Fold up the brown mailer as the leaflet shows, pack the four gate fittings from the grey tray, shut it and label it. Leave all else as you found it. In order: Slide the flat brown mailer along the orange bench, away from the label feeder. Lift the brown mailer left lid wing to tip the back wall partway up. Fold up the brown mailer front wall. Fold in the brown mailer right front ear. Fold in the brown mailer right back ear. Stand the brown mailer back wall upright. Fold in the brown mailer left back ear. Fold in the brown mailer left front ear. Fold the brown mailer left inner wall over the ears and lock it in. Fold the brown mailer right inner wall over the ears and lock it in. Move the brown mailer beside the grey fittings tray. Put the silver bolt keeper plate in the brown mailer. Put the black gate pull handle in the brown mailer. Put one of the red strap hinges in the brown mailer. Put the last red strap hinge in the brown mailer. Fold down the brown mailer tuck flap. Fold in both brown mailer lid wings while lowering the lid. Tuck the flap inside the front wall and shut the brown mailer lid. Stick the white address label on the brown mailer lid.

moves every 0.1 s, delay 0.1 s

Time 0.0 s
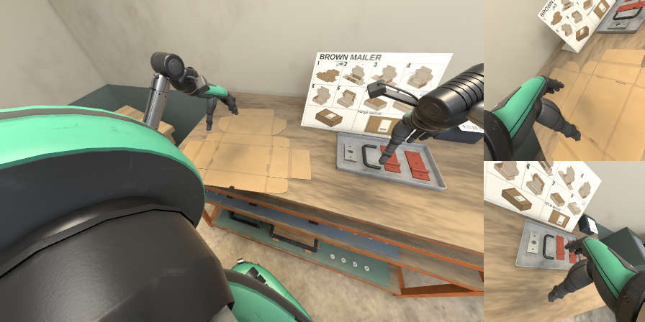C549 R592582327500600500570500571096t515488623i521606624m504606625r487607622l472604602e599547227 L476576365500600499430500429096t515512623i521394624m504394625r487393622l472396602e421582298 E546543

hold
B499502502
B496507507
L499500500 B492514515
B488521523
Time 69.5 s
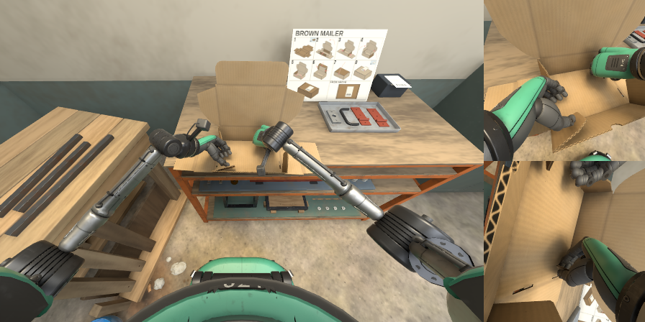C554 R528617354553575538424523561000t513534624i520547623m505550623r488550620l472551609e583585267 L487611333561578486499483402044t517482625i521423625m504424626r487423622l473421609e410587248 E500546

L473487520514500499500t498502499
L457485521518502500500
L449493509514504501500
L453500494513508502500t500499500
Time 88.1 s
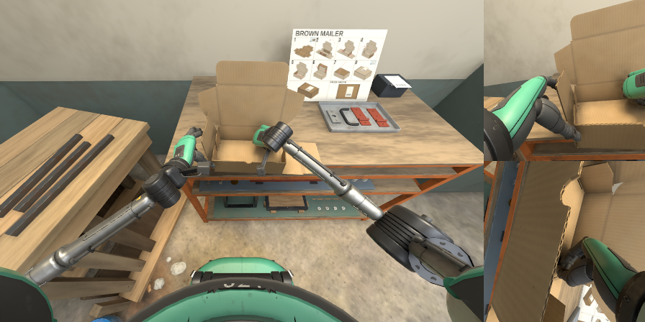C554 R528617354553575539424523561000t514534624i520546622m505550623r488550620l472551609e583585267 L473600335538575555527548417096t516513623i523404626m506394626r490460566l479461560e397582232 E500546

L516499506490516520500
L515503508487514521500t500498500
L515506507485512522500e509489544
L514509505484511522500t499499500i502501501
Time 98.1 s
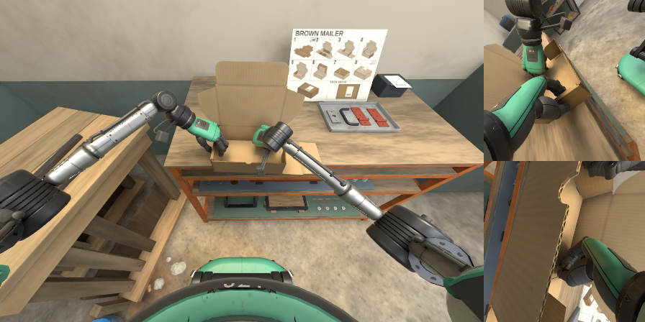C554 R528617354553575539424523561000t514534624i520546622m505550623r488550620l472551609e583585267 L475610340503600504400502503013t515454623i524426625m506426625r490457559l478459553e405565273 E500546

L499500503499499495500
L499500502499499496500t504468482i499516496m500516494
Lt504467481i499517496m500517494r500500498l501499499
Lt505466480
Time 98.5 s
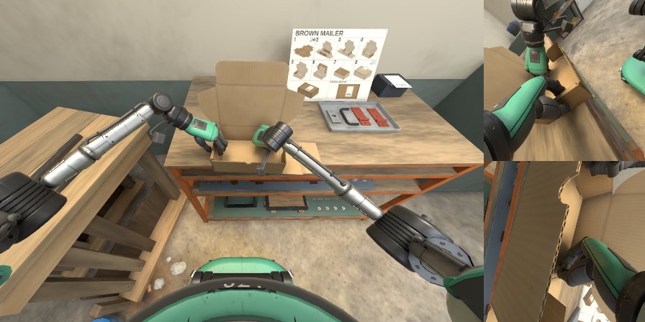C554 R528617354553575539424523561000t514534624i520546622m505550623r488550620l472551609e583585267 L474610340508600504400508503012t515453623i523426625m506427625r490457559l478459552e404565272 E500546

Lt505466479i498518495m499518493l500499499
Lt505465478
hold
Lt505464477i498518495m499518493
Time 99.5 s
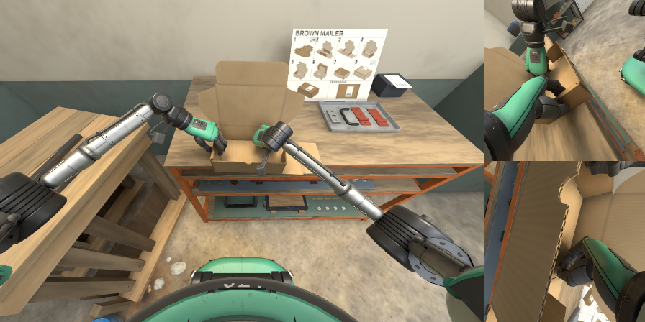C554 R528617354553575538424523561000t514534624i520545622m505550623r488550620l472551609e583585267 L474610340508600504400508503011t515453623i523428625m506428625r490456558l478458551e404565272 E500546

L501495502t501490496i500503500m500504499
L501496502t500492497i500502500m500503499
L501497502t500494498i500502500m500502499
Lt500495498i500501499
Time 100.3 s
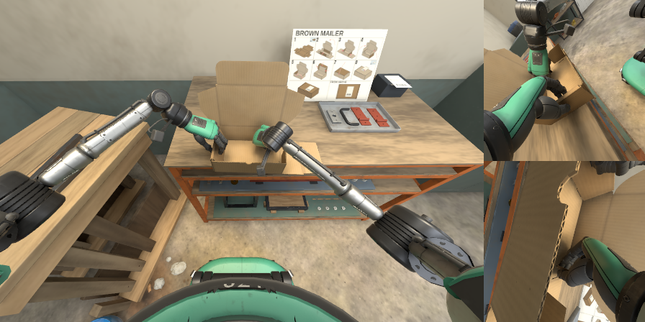C554 R528617354553575538424523561000t514533624i520545622m505550623r488550620l472551609e583585267 L475607340508600504400508503015t515456625i524425625m507426625r490456556l478458550e404565272 E500546

Lm499502499l501500501
Lt502484494i499506499m499507498r500501502l501501502
Lt504471485i499514497m499514495
Lt506461475i498520495m500519493r500501500l500500501
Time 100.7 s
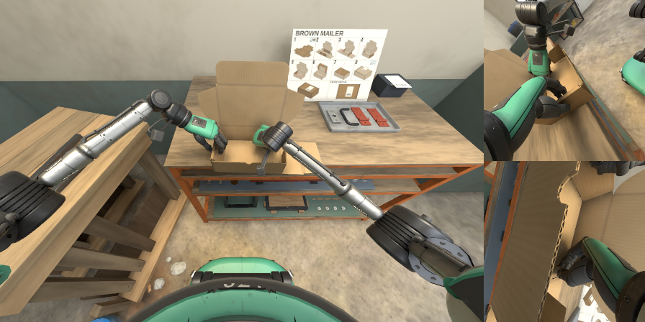C554 R528617354553575538424523561000t514533624i520545622m505550623r488550620l472551609e583585267 L475607340508600504400508503013t515454624i524426625m506427625r490458558l479459552e404565272 E500546

Lr500499498l500499499
Lt505463477i498518495m500518493
L503499502
Li498518495l500500499
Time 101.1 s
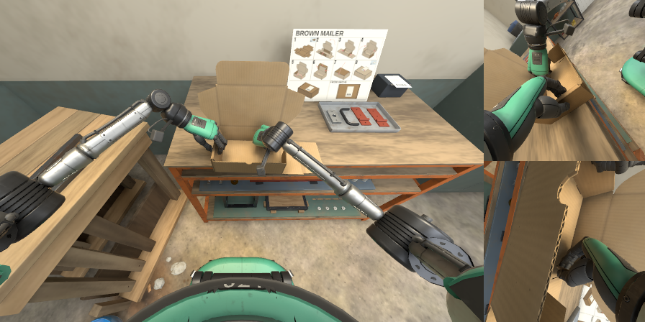C554 R528617354554575538424523561000t514533624i520545622m505550623r488550620l472551609e584585267 L474607340508600504400508503008t516452623i524428625m507429624r490457557l478458552e404565272 E500546

Lr500500499
hold
hold
Lm499514495
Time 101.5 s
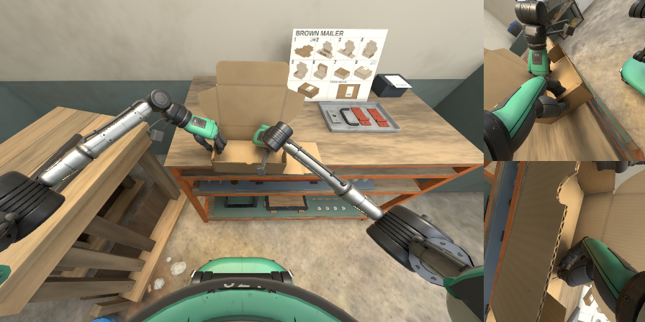C554 R528617354554575538424523561000t514533624i520545622m505550623r488550620l472551609e584585267 L474607340508600504400508503003t516450623i524432624m507432623r490457556l478458551e404565272 E500546

hold
L503501503500500501500t503472484i499510498m499510497
L503504503500500505500t502479489i499506499m499506498
L503506503500500508500t502483492i499504499m499504499
L503509503499500510500t501486493i499503499m500503499
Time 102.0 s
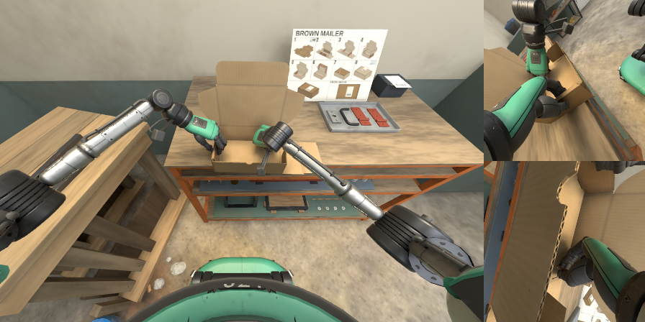C554 R528617354554575538424523561000t514534624i520546622m505550623r488550620l472551609e584585267 L474608340504600504400504503004t516450623i524431624m506431624r490457556l478458551e404564273 E500546

L503510503499500508500t501489495i500502500m500502500
R504518499 L502510503499500505500t500491496i500502500m500502500
Lt500492497i500501500m500501500
Lt500493498
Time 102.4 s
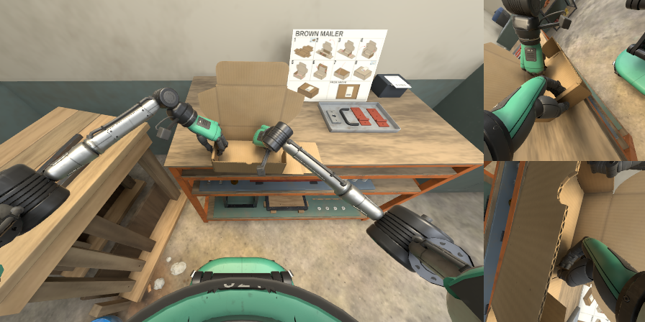C554 R528617355553575539424523561000t514534624i520546622m505550623r488550620l472551609e583585267 L474609340496600504400496503005t516450623i524430625m506430624r490457556l478458551e406563275 E500546

Lt500494498
Li500501500m500501500
L501508502
L501511502
L501514503
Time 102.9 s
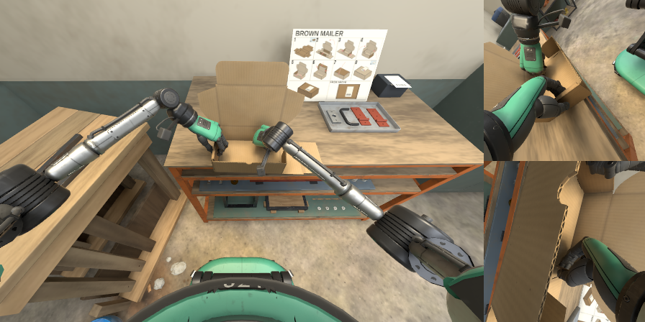C554 R528617354553575539424523561000t514534624i520546622m505550623r488550620l472551609e583585267 L474609341496600504400496503006t516451623i524430625m506430624r490457556l478458551e406563275 E500546

L501516503
L500518502t501492497
L499519502i499500500
L499519502
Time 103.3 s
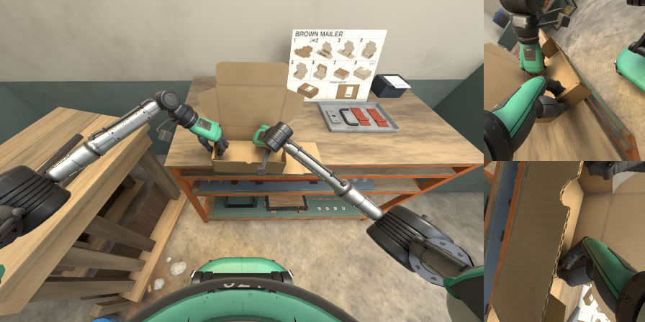C554 R528617355553575539424522561000t514534624i520546622m505550623r488550620l472551609e583585268 L475610341497600506400496504007t516452624i524430625m506431624r490457555l478458551e406564275 E500546

L499520502
L499521502
L499521502496499502500
hold
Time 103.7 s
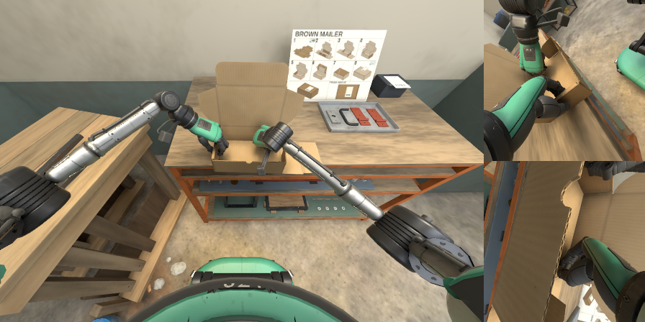C554 R528617355553575539424522561000t514534624i519546623m505550623r488550620l472551609e583585268 L475610342497600508400497504007t516453624i523430625m506431624r490457555l478458551e405564275 E500546

L498521502t500491496
hold
hold
hold
L498516502t500494497l500500501
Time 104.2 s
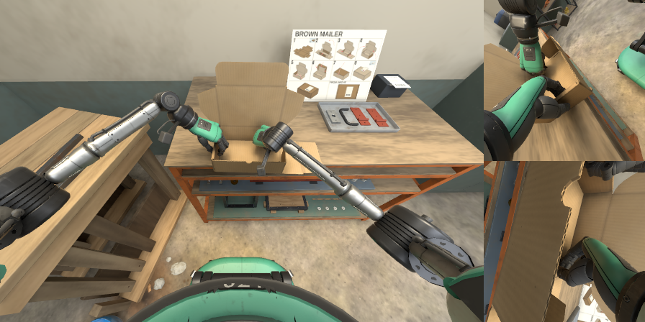C554 R528617355553575539424522561000t514534624i519546623m505550623r488550620l472551609e583585268 L475610342497600508400497504008t516453624i523430625m506431624r490457554l478458551e405564275 E500546

L498510502t499505500m500499500r500501506l500500503
L499504502t499519501i501500501m500499501r500502510l501502506
L500497502t499523501r500502509l501502507
L501486501495499500500r500501507
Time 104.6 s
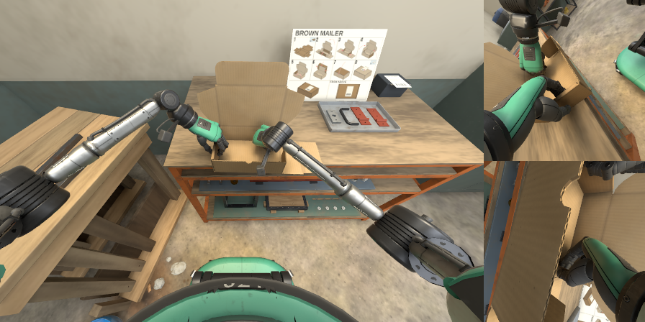C554 R528617354553575539424523561000t514534624i519546622m505550623r488550620l472551609e583585267 L474610341496600506400496503018t515463624i523430625m506430625r490459561l478460555e405564274 E500546

L504476502495500499500r500501504l501501503
L508472502496500498500r500500502l500500501
L515476503496500498500l500500501
L533487506
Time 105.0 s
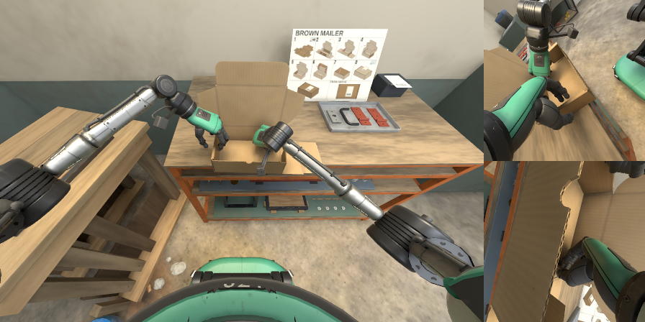C554 R528617354553575539424523561000t514534624i519546622m505550623r488550620l472551609e583585267 L476600340498600501400498503031t515476624i524430626m506430625r490460566l479461559e406562277 E500546

L547501508
L542524507
L525543505
L510553503e511515496
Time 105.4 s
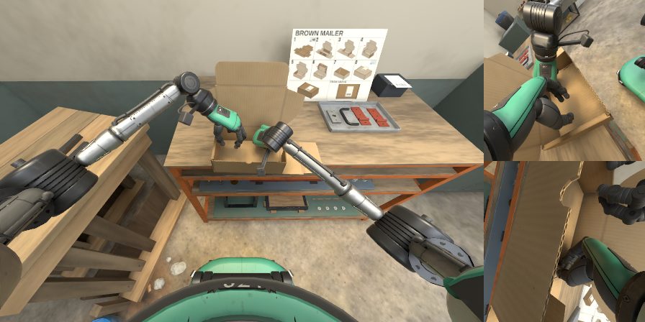C554 R528617354553575539424523561000t514534624i519546622m505550623r488550620l472551609e583585267 L491603342498600499400498503032t515477624i524430626m506430625r490460566l478461559e416562283 E500546

L504550503e508513495
L502539502
L502527502
L499522501i500497501
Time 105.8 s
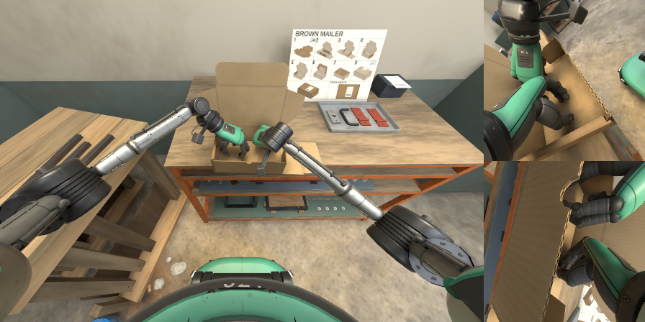C554 R528617355553575539424523561000t514534624i519546622m505550623r488550620l472551609e583585268 L494617343499600500400499503031t515478624i524432625m506431625r490460566l478461559e420568282 E500546

Lm500498501
Lt500498500i500495501
Li500494501
Lt500497500i499493501m500497501
R504516500t501510497i500499499 L497520502
R504513500t500499500i500499500 L497518502t500496501i499492502m501497502
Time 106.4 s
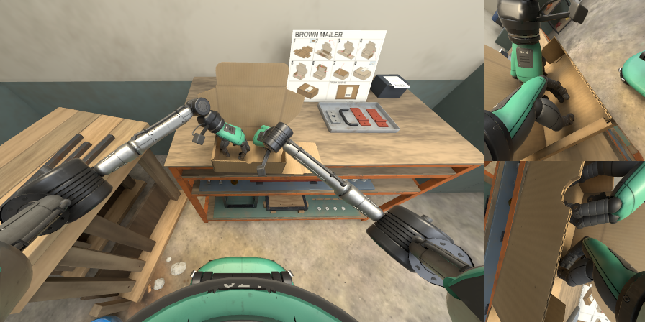C554 R528617355553575539424522561000t514534624i519546623m505550623r488550620l472551609e583585268 L494618344499600500400499503031t515478624i524433624m506431624r490460566l478461559e420568283 E500546

R503509500i500501500m500501500r500501500l500501500 L498516502t500496500i500498501m500500501
R503505500t500499500i500502500m500502500r500502500l500502500 L498516501t500493499i500501501m500502500r500500498l501500498
R503495498t500499499i500503500m500503500r500503500l500503500 Lt500489498i500504500m499504499r500500497
R502479495t500498499i500503500m500504500r500504500l500504500 Lt499491498i500503500m500502499l501500497
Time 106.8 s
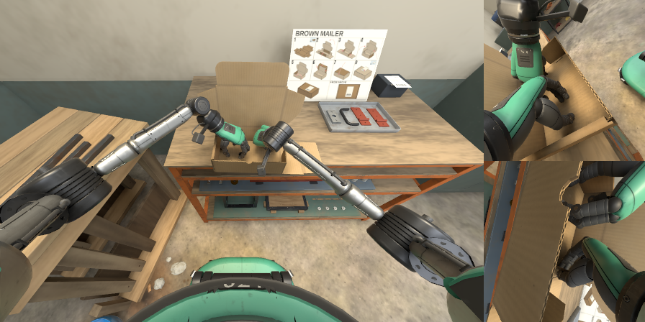C554 R529617354554576538424524561003t514531625i519547622m505551623r488551620l472552609e584585267 L494617343499600500400499503032t516478624i523431625m506431625r490460566l479461559e420567282 E500546

R501465493t501493500i500513502m500511502r500512501l500512500 Lt499492499i500501500m500501500r500500497
R501460491499500501500t501489500i501520502m500516502r500517501l499517501 Lt499496499m500499500r500500497l500500498
R506464490498501506500t501486500i501523502m500519502r500520501l500521501 Lt499498500i500499501m500498501r500500497l500500498
R514471488497503514500i501516501m499515501 Lt499499501i500499501r500499498l500499499
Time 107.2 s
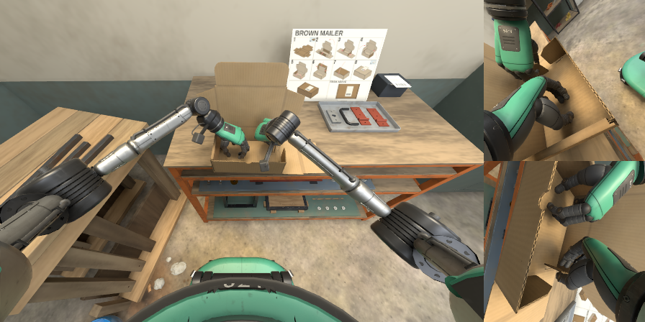C554 R529605350553576537424524560020t514525624i519560624m505561624r487562621l472563609e585583268 L494617343499600499400499503027t516475624i524433624m506433624r490460562l479461556e420568281 E500546

R524479487497504521500t500496500i501509501r500508500l501509499 Lt499500501i500498501m500498501r500499500
R530485486497505526500 Lr500499501l500500501
R532487486496505529500e529503460 Lr500500502l500501502
R532488485496506530500r500501500e525503457 Lt499501500
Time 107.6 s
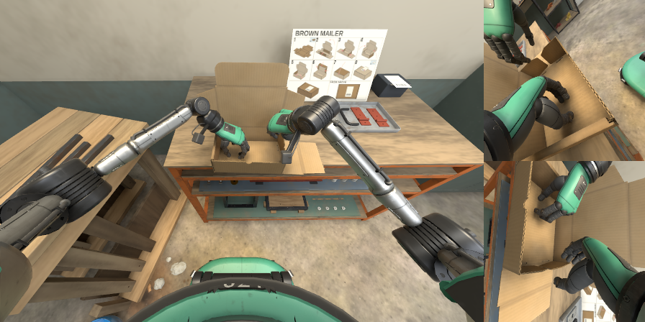C554 R537595344533589532423506563044t515517624i521576625m504576625r487576621l473578609e595582261 L494617343499600500400499503027t516474624i524432625m506432625r490459561l479460555e420568281 E500546

R532491484496505530500e522503452 Lr500500502l500500502
R533498481496503530500e518502447 Lm500498501
R534509476497501530500e510504439
R535523469498498529500e499507433 Lr500500501
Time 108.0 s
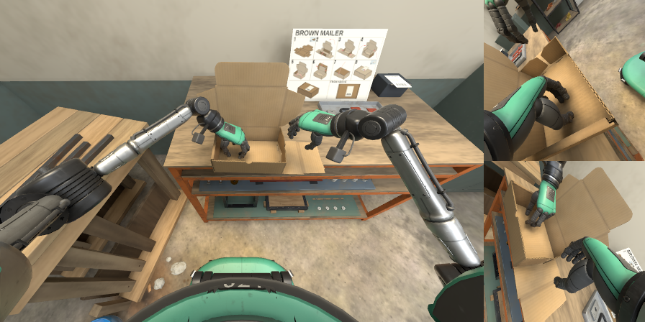C554 R548591337496596526430478568044t515517624i521576625m504576625r487577621l473579609e604583242 L494617343499600500400499503027t516475624i524432624m506432624r490459563l479460557e420568281 E500546

R534534466499496529500e486510436 Lt499501501
R533539467500495528500e476512448
R526539475505493524500e471515468
R514539487513489517500
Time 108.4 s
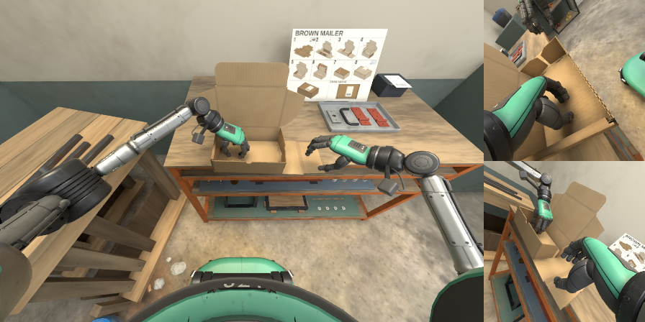C554 R561601323457587524441453566044t515517624i521576625m504576625r487577621l473579609e601587217 L494617343499600500400499503027t516474624i524432624m506432625r490459564l479460558e420568281 E500546

R503537499519487511500
R497535507522487508500 Ll500501501
R496527515519489506500
R497516524512493503500
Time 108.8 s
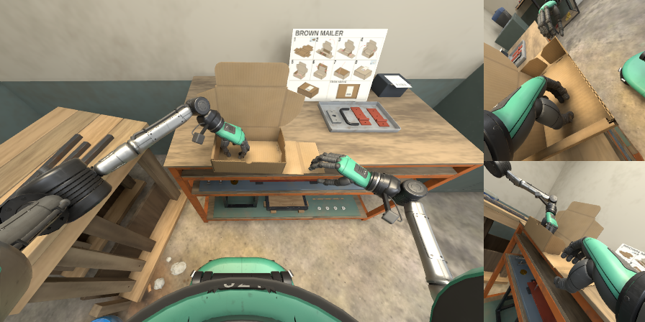C554 R564615321437570533444429543044t515517624i521576625m504576625r487577621l473579609e590593217 L494617343499600500400499503027t516474624i524432624m506432625r490459564l478460558e420568281 E500546

R499500527505497499500
R498485522500499495500
R495471514499500491500
R489461507499500487500
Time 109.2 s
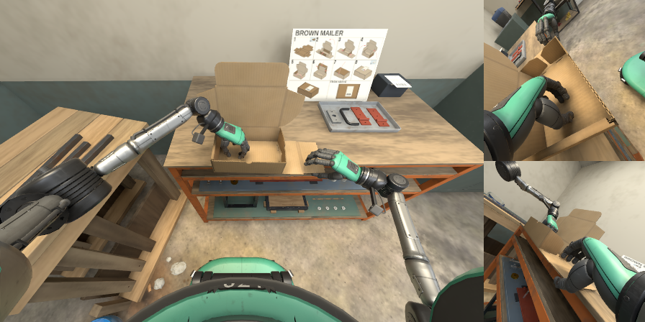C554 R562615329434566537442425531045t515517624i521576625m504576625r487577621l473579609e589595228 L494617343499600500400499503027t516474624i524432624m506432625r490459564l478461559e420567281 E500546

R482458504499501484500
R475460503499500484500
R469464503500500484500
R464469503500500484500t499502500
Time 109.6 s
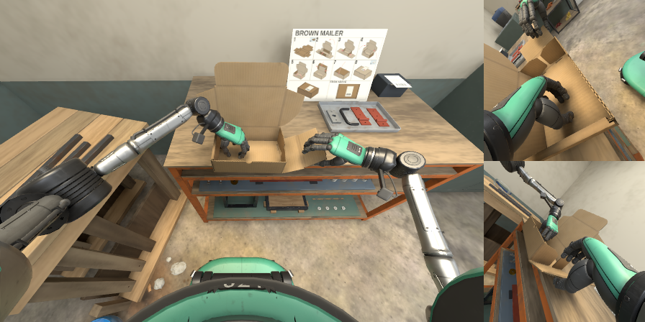C554 R556600330449578536428438532046t515515624i521576625m504576625r487577621l473579609e596591227 L494617343499600500400499503027t516474624i524432624m506432625r490459564l478461559e420568282 E500546

R460475503500500484500t499503500
R456482503499500485500
R454489503499500485500t500504500
R452495503499500485500
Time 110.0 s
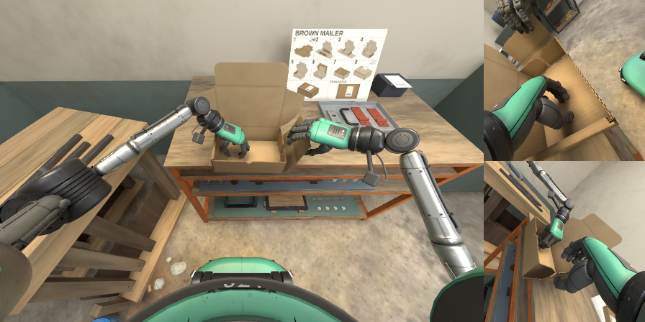C554 R542590331468587536416456532046t514515625i521576625m504576625r487577621l473579609e601587234 L494617343499600500400499503027t516474624i524432624m506432625r490459564l478461559e420567281 E500546

R462498503500500488500t500504500
R479500503500500494500
hold
Rt502505499
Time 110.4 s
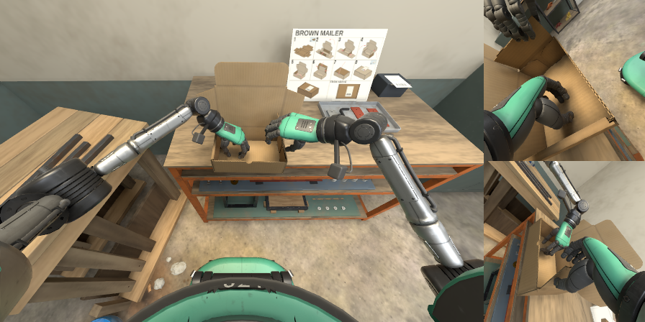C554 R528588331483592536410470532046t514515625i521576625m504576625r487577621l473579609e600586245 L494617343499600500400499503027t516474624i524432624m506432625r490459564l478461559e420567281 E500546

Rt502506499
R503501502500500502500
R522502501500500508500t502506499
R543504499500500514500t503506499e511499466
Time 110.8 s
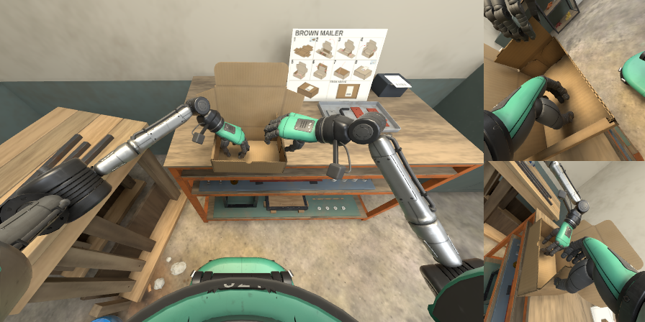C554 R528588331482591536410470532045t514516624i521576625m504576625r487577621l473579609e600586244 L494617343499600500400499503027t516474624i524432624m506432625r490459564l478461559e420567281 E500546

R552509493500500517500e507501456
R549512486500500515500t502501500e500503456
R548508484501499510500
R550500486503497504500t500499501
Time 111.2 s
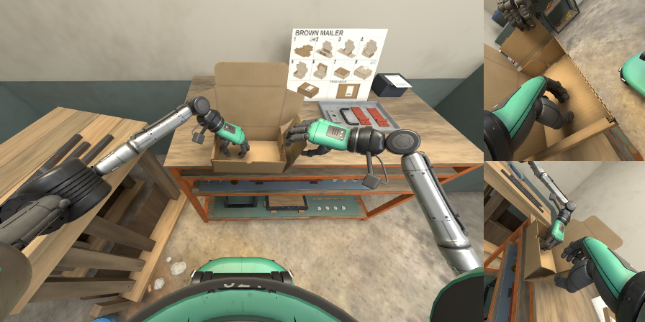C554 R545590328464586537418452531040t516521623i521576625m504576625r487577621l473579609e603586229 L494617343499600500400499503027t516474624i524432624m506432625r490459564l478461559e420567281 E500546

R555493492504496499500t499497501
R557492498505495496500t499497501
R552502510508494494500
R545515522510492493500t499498500
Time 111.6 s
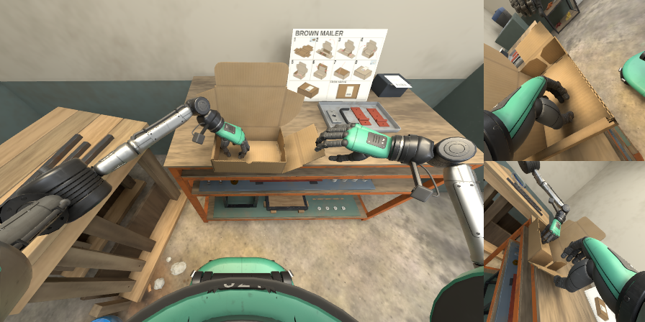C554 R565588324461583540417449525043t516518624i521576625m504576625r487577621l473579609e605584223 L494617343499600500400499503027t516474624i524432625m506432625r490459564l478461559e420568282 E500546

R538527533512491492500
R532532537513490492500
R519523526509493494500
R508510512
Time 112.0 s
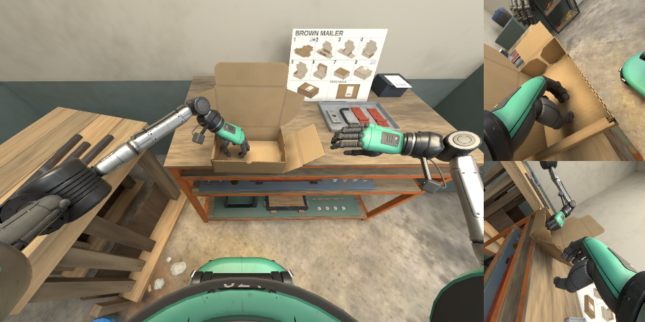C554 R581597334463579548411455506045t515517625i521576625m504576625r487577621l473579609e607583234 L494617343499600500400499503027t516474624i524432625m506432625r490459564l478461559e420568281 E500546

hold
hold
hold
Ri500502500m500501500
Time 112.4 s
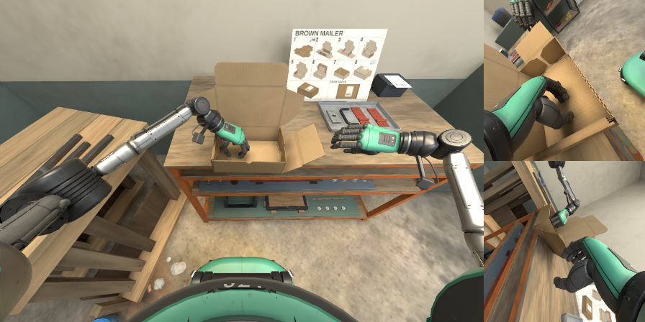C554 R583599337464578550410457502045t515516625i521576625m504576625r487577621l473579609e607582236 L494617343499600500400499503027t516474624i524432625m506432625r490459564l478461559e420568281 E500546

Rt500494501i501509502m501505501r500494498l500499500
Rt500483501i502516502m501515502r501478488l502485497
Rt500475499i502524499m502523501r502466468l506464482
Rt500478497i502520497m502524499r502471453l506463463
Rr501485462l503477457
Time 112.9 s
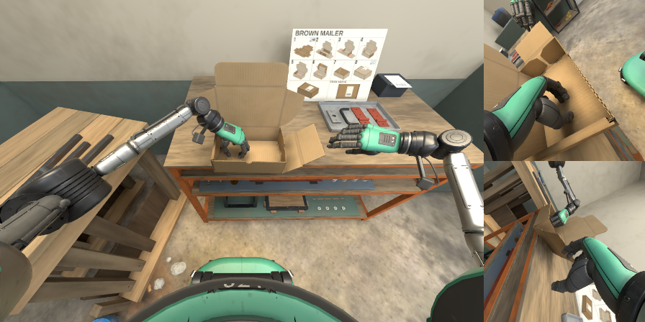C554 R583599337464578550410457503075t515501626i522593627m505590627r488555608l476562605e607582236 L494617343499600500400499503027t516474624i524432625m506432625r490459564l478461559e420568281 E500546

Rr501496480l500495472
Rr501500495l500500487
Rr501500498l501500496
Rr500501496l501500497
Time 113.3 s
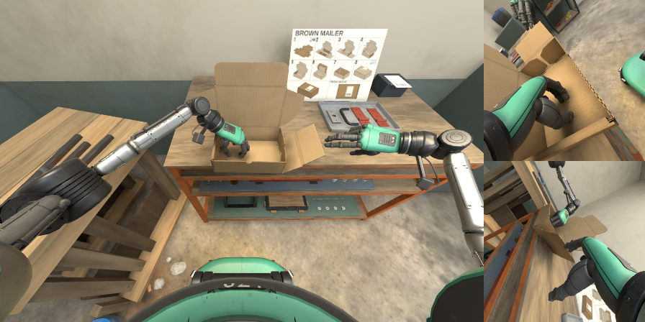C554 R583599337464578550410457503096t515488623i524605624m506606625r490539570l478539563e607582236 L494617343499600500400499503027t516474624i524432625m506432625r490459564l478461559e420568281 E500546

hold
Rr500500498
Rr500500499
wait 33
Rt500504501i500497501m500499500
Rt500513502i500492501m500494500
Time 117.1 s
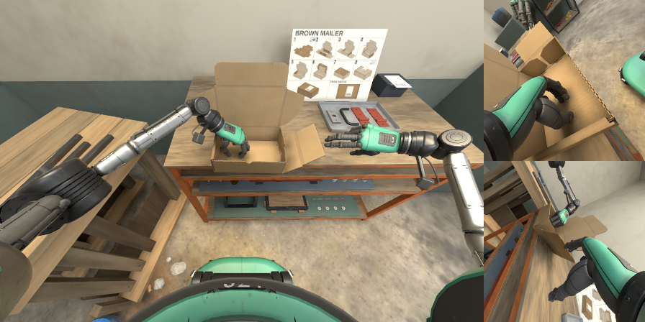C554 R583599337464578550410457503096t515488623i524605624m506606625r490540566l479539560e607582236 L494617343499600500400499503027t516474624i524432625m506432625r490459564l478461559e420568281 E500546

Rt500518502i500487501m500488500
Rt500515501i500488500m500488500
Rt500512500i500490500m500488500
Rt500512500i500489500m500488500
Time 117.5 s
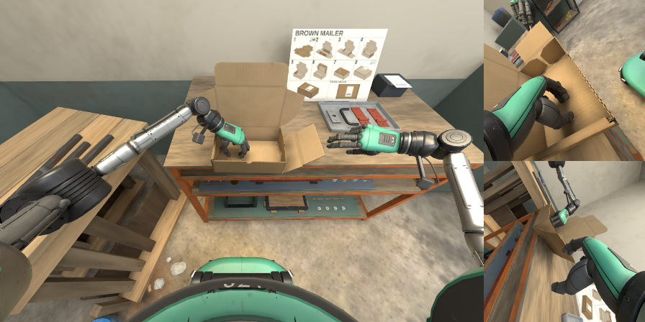C554 R583599337464578550410457503072t515506625i523591626m506594625r490540566l479539560e607582236 L494617343499600500400499503027t516474624i524432625m506432625r490459564l478461559e420568281 E500546

Rt500508500i500489500m500488500
Rt500502500i500495500m500492500
Rt500507499i500500499m500499499r500500499l500500499
Rt500501500i500497500m500498500
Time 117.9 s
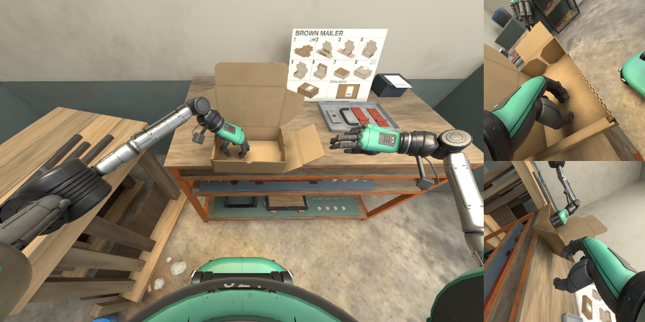C554 R583599337464578550410457503052t515514625i523581626m506581625r490540566l479539560e607582236 L494617343499600500400499503027t516474624i524432625m506432625r490459564l478461559e420568281 E500546

Rt500501500i500498500m500498500
Rt501507499i500493500m500492499r500500498l500500499
Rt500499500i500498500m500498500r500500501l500500501
Rm500499500r500500501l500500501
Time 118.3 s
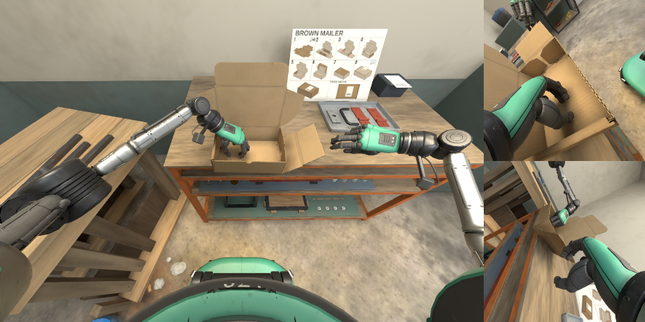C554 R583599337464578550410457503046t515518624i523578625m506579625r490540565l479539559e607582236 L494617343499600500400499503027t516474624i524432625m506432625r490459564l478461559e420568281 E500546

hold
Rt500498500
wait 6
R499502502
R493511503501501502500
